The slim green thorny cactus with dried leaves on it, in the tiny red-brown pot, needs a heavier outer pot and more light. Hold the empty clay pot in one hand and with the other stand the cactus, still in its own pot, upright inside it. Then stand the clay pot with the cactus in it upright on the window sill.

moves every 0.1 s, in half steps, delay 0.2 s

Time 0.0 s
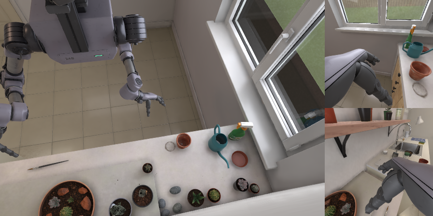C562 R346734306528582451412502453096t515488623i526605624m505606625r484606622l460602603e327732410 L511781397536583457424500435096t515512623i526395624m505394625r484394622l460398603e460725481

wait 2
Rr501490501l500498501
Rr504458494l505476507
Rr505437467l511447495
Rr503450447l512440467
Rr501479458l507463454
Rr500497480l501491467
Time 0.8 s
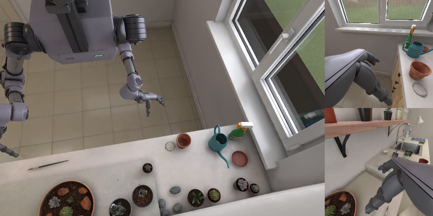C562 R346734306528582451412502453096t515488623i526605624m505606625r489549602l469559605e327732410 L511781397536583457424500435096t515512623i526395624m505394625r484394622l460398603e460725481

Rr500499493l499502485
Rr500500495l500501494
Rl500500496
hold
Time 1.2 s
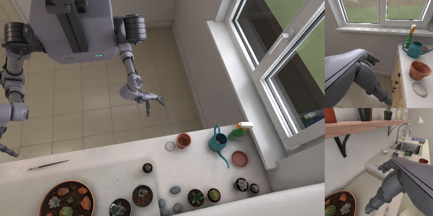C562 R346734306528582451412502453096t515488623i526605624m505606625r489539569l473538562e327732410 L511781397536583457424500435096t515512623i526395624m505394625r484394622l460398603e460725481

hold
B500500501
B499500507
B498499518
B497499532
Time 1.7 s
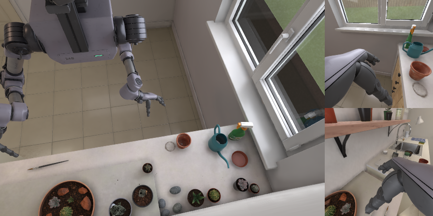C562 R346734306528582451412502453096t515488623i526605624m505606625r489540566l473538559e327732410 L511781397536583457424500435096t515512623i526395624m505394625r484394622l460398603e460725481

B497498544
B496498555
B494497564
B494497570
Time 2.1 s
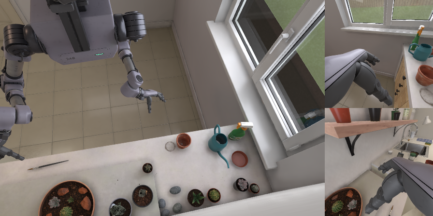C562 R358734299533582454417502444096t515488623i526605624m505606625r489540566l473538559e329732399 L514781407540583461431500428096t515512623i526395624m505394625r484394622l460398603e452725486

B494497575
B493497580
B493497579
B493497576
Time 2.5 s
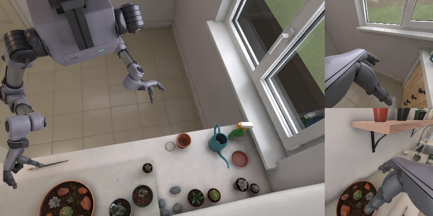C562 R385734290542582462431502428096t515488623i526605624m505606625r489540566l473538559e336733381 L514781428547583470447500415096t515512623i526395624m505394625r484394622l460398603e437725493

B494497575
B494497568
B495498561
B496498552
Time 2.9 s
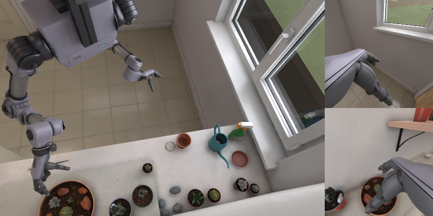C562 R415734287549582472448502414096t515488623i526605624m505606625r489540566l473538559e347733365 L510781450553583481467500406096t515512623i526395624m505394625r484394622l460398603e421725496

B497499540
B498499527
B499499514
hold
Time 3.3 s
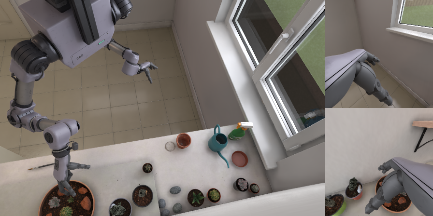C562 R432734288553582479460502408096t515488623i526605624m505606625r489540566l473538559e353733358 L506781462555583488480500402096t515512623i526395624m505394625r484394622l460398603e413725496

hold
hold
hold
hold
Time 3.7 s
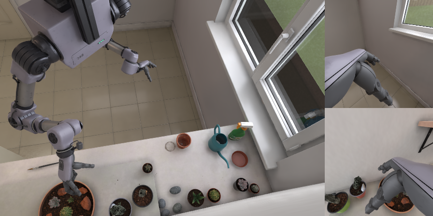C562 R436734288553582480463502407096t515488623i526605624m505606625r489540566l473538559e355732356 L505781464555583490482500402096t515512623i526395624m505394625r484394622l460398603e412725496

L503500499
L510500496500502496500
L529502488499506487500
L548502477498510480500
L568498465497516471500
L584496452497522464500
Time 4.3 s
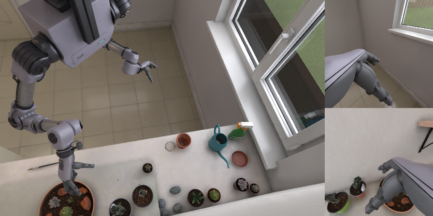C562 R436734288553582480463502407096t515488623i526605624m505606625r489540566l473538559e355732356 L509781462560579488480500402096t515512623i526395624m505394625r484394622l460398603e414727495

L595492437495528459500
L605488417493534454500
L607482401492542451500
L603480384493550454500
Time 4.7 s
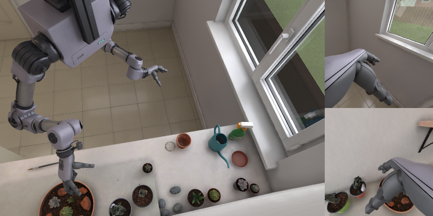C562 R436734288553582480463502407096t515488623i526605624m505606625r489540566l473538559e355732356 L528779451575561474464505407096t515512623i526395624m505394625r484394622l460398603e424734491

L596482371494558457500
L585486360494564461500
L570492354495568470500
L554502358499570480500
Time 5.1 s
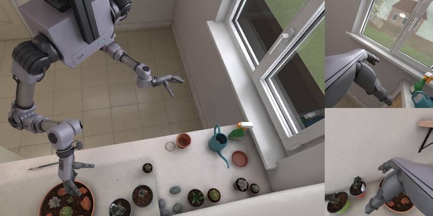C562 R436734288553582480462502407096t515488623i526605624m505606625r489540566l473538559e355732356 L549775424575533443436518426096t515512623i526395624m505394625r484394622l460398603e440742483

L542516366506572490500
L531528377512572496500e592510460
L524538393516566504500e589504456
L517550412521560513500
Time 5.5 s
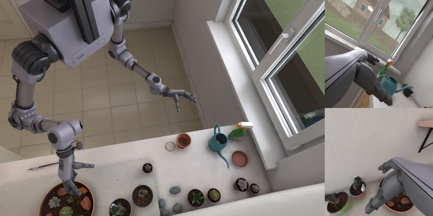C562 R436734288553582480462502407096t515488623i526605624m505606625r489540566l473538559e355732356 L559775395542526413411528465096t515512623i526395624m505394625r484394622l460398603e458746474

L515552437526552517500
L510552459527546519500
L511548474528538522500
L510542487527528519500
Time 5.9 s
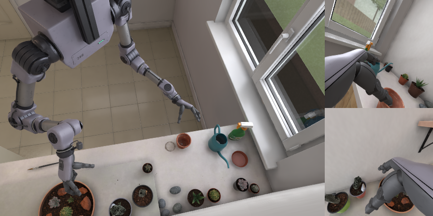C562 R436734288553582480463502407096t515488623i526605624m505606625r489540566l473538559e355732356 L561784379506539408403524504096t515512623i526395624m505394625r484394622l460398603e471745468

L509532495523520518500
L506524500518514514500
L506516502513510510500
L504508502507506505500
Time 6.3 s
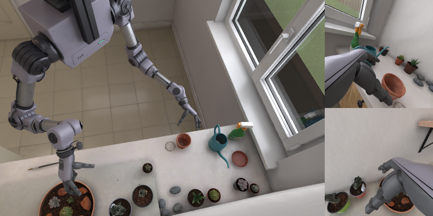C562 R436734288553582480463502407096t515488623i526605624m505606625r489540566l473538559e355732356 L562794375478554419405505529096t515512623i526395624m505394625r484394622l460398603e484742462

L500502500504502502500
L500500500
hold
hold
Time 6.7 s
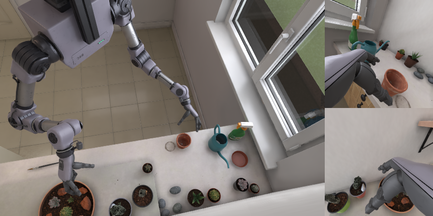C562 R436734288553582480463502407096t515488623i526605624m505606625r489540566l473538559e355732356 L562795376473557423406500533096t515512623i526395624m505394625r484394622l460398603e486742461

R513510505501494498500t500502501i500498501m500498500
R529524509499488497500t500506501i499495501m500494500
R547540517500482496500t500508501i499491501m500491500
R561550520499476493500t500510501i499490500m500490500
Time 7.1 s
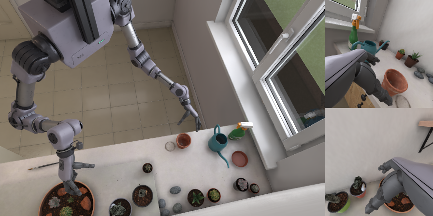C562 R437736289554582482465502406096t515489623i526604625m505605625r489540566l473538559e358735359 L562795375473557423406500533096t515512623i526395624m505394625r484394622l460398603e486742461

R568558523499472493500i499490500m500489500
R574564526499470493500t500505500i500496500m500495500
R577566527499470491500t500504500i500497500m500496500
R579566528499468491500t500504500m500498500
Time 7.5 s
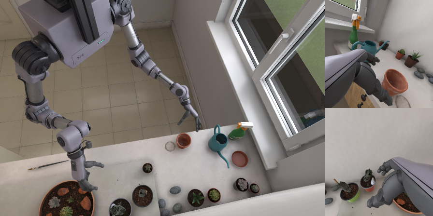C562 R450747294560580492483503402077t515500625i525591626m505592625r489540566l473538559e370743373 L562795376473558423406500533096t515512623i526395624m505394625r484394622l460398603e486742461

R577564527499468491500m500497500r500500499
R578566525499468491500t499500500m500499500r500501500
R578564525499470491500t500501500i500499500m500499500
R576564525499470491500t500506500i500497500m500497500r500500498l500500499
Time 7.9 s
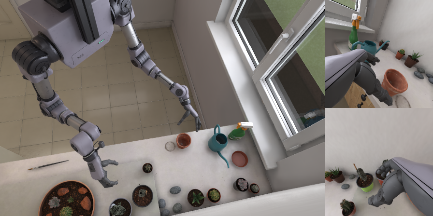C562 R467760300565576506506503400071t515504625i524590626m505589625r489540566l473538559e382745381 L562795376473558423406500533096t515512623i526395624m505394625r484394622l460398603e486742461

R574562526499470491500t500501500i500499500m500499500r500499500l500499500
R563554521499474493500i500501500m500501500
R550542516500480496500r500500501l500500501
R535528510499486497500
